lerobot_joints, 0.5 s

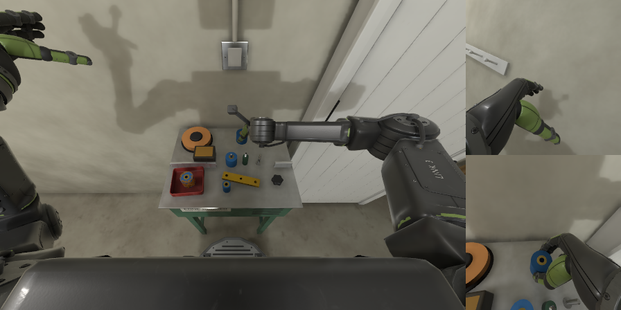R joints 80 30 -98 108 -147 74 -54, 533 -40 88, 20 39 -90, 89 -46 0, 39, tips 15 19 124, 25 73 126, 7 74 125, -10 40 60, -21 40 54. L joints 29 47 18 140 30 -81 85, 462 347 442, 88 -38 -30, -48 -77 -43, 96, tips 15 12 123, 21 -106 124, 4 -106 125, -13 -107 122, -28 -104 102. Torso joints 463. Base. Head 0 54. Camera 96 2 561, 58 0 -81, 0 -100 0
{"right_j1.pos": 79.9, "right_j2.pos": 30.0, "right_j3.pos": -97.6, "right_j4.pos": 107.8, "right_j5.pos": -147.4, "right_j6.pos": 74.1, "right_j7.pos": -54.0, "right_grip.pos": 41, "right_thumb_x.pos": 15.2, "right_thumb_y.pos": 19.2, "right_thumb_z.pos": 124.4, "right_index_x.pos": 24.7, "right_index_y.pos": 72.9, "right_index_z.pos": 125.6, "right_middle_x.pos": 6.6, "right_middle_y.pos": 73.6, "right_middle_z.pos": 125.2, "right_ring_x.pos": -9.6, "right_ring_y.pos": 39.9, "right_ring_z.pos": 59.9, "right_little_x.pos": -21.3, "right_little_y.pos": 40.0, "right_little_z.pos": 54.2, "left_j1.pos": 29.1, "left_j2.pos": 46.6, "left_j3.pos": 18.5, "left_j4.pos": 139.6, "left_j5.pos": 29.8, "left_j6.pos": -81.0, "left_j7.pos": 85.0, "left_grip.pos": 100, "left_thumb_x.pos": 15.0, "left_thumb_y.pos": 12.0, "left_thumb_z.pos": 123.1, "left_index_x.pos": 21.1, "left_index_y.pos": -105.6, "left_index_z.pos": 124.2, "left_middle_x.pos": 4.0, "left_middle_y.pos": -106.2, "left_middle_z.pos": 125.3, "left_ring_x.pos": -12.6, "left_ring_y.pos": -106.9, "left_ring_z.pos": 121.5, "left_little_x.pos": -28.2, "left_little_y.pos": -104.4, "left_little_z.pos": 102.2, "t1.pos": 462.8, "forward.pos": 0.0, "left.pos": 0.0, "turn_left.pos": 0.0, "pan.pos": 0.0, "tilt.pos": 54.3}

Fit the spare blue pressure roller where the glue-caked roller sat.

{"right_j1.pos": 80.9, "right_j2.pos": 39.6, "right_j3.pos": -96.6, "right_j4.pos": 126.7, "right_j5.pos": -147.3, "right_j6.pos": 89.4, "right_j7.pos": -43.6, "right_grip.pos": 25, "right_thumb_x.pos": 19.5, "right_thumb_y.pos": 61.4, "right_thumb_z.pos": 108.2, "right_index_x.pos": 21.3, "right_index_y.pos": 49.6, "right_index_z.pos": 118.3, "right_middle_x.pos": 5.6, "right_middle_y.pos": 51.5, "right_middle_z.pos": 117.0, "right_ring_x.pos": -10.1, "right_ring_y.pos": 41.2, "right_ring_z.pos": 56.7, "right_little_x.pos": -21.4, "right_little_y.pos": 41.6, "right_little_z.pos": 50.8, "left_j1.pos": 29.1, "left_j2.pos": 46.6, "left_j3.pos": 18.5, "left_j4.pos": 139.6, "left_j5.pos": 29.8, "left_j6.pos": -80.9, "left_j7.pos": 84.9, "left_grip.pos": 100, "left_thumb_x.pos": 15.0, "left_thumb_y.pos": 11.9, "left_thumb_z.pos": 123.1, "left_index_x.pos": 21.1, "left_index_y.pos": -105.6, "left_index_z.pos": 124.2, "left_middle_x.pos": 4.0, "left_middle_y.pos": -106.2, "left_middle_z.pos": 125.3, "left_ring_x.pos": -12.6, "left_ring_y.pos": -106.9, "left_ring_z.pos": 121.5, "left_little_x.pos": -28.2, "left_little_y.pos": -104.4, "left_little_z.pos": 102.2, "t1.pos": 462.8, "forward.pos": 0.0, "left.pos": 0.0, "turn_left.pos": 0.0, "pan.pos": 0.0, "tilt.pos": 54.3}
